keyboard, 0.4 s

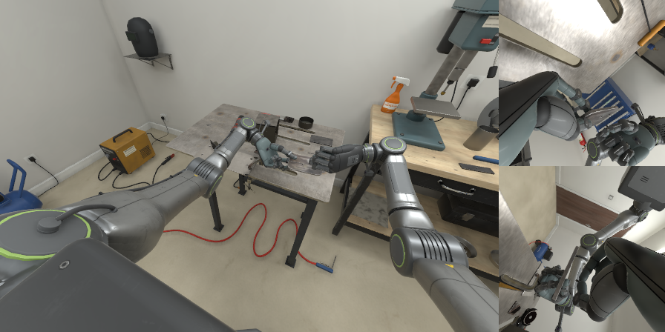R 229 454 548, -72 24 65, -68 -2 -74, 0, tips 21 45 128, 22 63 130, 8 52 80, -11 49 72, -26 48 65. L 174 493 576, 71 -24 -66, -20 -97 14, 0, tips 19 -45 148, 32 -63 149, 1 -63 148, -11 -44 76, -24 -45 69. Head 26 42. Camera 1511, 0 67 74, 100 0 0

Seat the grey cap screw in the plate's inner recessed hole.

L> s1 x1
